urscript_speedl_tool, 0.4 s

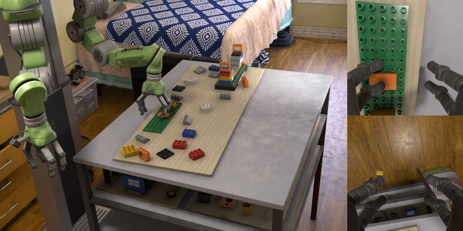R -430 743 1093, 0 100 0, -81 0 59, 66, tips 18 -41 146, 18 41 146, -18 41 146, -18 -41 146. L -149 886 1651, -11 99 -8, -94 -8 33, 68, tips 19 42 144, 18 -42 144, -18 -40 140, -18 42 144. Base. Camera 923, -3 48 88, 100 7 0

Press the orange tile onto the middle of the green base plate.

speedl(in_tool([0.000, 0.000, 0.000, 0.00, 0.00, 0.00]), a=5) # right
rq_move(121) # right
set_thumb([0.000, 0.000, 0.000]) # right
set_index([0.000, 0.000, 0.000]) # right
set_middle([0.000, 0.000, 0.000]) # right
set_ring([0.000, 0.000, 0.000]) # right
speedl(in_tool([0.002, 0.001, -0.005, 0.02, 0.00, 0.01]), a=5) # left
rq_move(119) # left
set_thumb([0.000, -0.003, -0.004]) # left
set_index([0.000, 0.002, -0.003]) # left
set_middle([0.000, -0.005, 0.007]) # left
set_ring([0.000, -0.002, -0.003]) # left
set_base([0.000, 0.000, 0.000])
